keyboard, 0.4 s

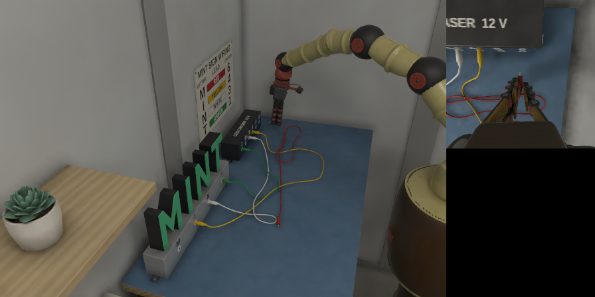R 207 847 1606, -9 100 3, 30 0 96, 10. Base. Camera 909, -2 52 85, 100 4 0

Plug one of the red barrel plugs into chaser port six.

> a26 f6 w15 e3 x10
